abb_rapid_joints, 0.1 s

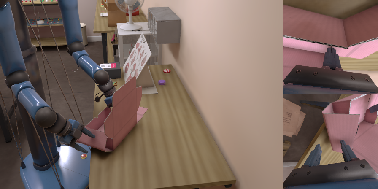R joints 27 -1 92 38 -84 -21, 478 -263 841, 38 49 -78, 2 85 53, 60. L joints -31 -2 89 -18 -61 37, 482 43 798, 51 1 -86, -1 100 1, 2. Torso joints 746. Base. Camera 1057 -952 1569, -37 79 -50, 91 42 -1
T_ROB_R: MoveAbsJ [26.6,-0.8,91.9,37.7,-83.8,-20.8], vmax, fine, tool0;
T_ROB_R: g_MoveTo 59.7;
T_ROB_L: MoveAbsJ [-31.3,-2.3,88.7,-18.3,-61.0,37.1], vmax, fine, tool0;
T_ROB_L: g_MoveTo 1.9;
Set_torso [745.8];
Set_base [0.0,0.0,0.0];

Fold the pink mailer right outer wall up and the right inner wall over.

T_ROB_R: MoveAbsJ [22.0,-3.8,95.9,38.8,-80.4,-16.3], vmax, fine, tool0;
T_ROB_R: g_MoveTo 59.8;
T_ROB_L: MoveAbsJ [-30.8,-1.7,87.7,-16.6,-61.5,35.5], vmax, fine, tool0;
T_ROB_L: g_MoveTo 0.0;
Set_base [-0.2,-0.1,0.0];
